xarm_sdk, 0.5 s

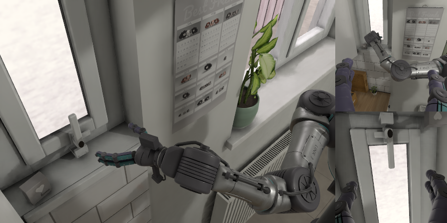R 459 -369 1562, 28 -94 -20, 96 29 0, 81, tips 0 -47 96, 8 45 97, -8 46 97. L 250 105 1640, 19 -98 -7, -98 -18 -6, 83, tips 0 50 96, 8 -49 97, -8 -49 97. Camera 627 -32 1988, -48 -55 -69, -75 66 0
right.set_servo_cartesian([459.4, -369.4, 1562.1, -179.0, 78.7, 107.8])
right.set_gripper_position(826)
right.move_thumb(0.0, -46.6, 96.0)
right.move_index(7.6, 45.5, 97.0)
right.move_middle(-7.6, 45.6, 97.1)
left.set_servo_cartesian([250.2, 105.1, 1640.3, -138.4, -84.7, -121.0])
left.set_gripper_position(850)
left.move_thumb(0.0, 50.0, 96.0)
left.move_index(7.6, -49.4, 96.7)
left.move_middle(-7.6, -49.4, 96.7)

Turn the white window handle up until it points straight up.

right.set_servo_cartesian([458.5, -365.2, 1562.9, -179.1, 78.7, 107.7])
right.set_gripper_position(850)
right.move_thumb(0.0, -49.4, 96.0)
right.move_index(7.6, 48.3, 97.1)
right.move_middle(-7.6, 48.4, 97.2)
left.set_servo_cartesian([250.5, 104.4, 1640.3, -138.5, -84.7, -120.9])
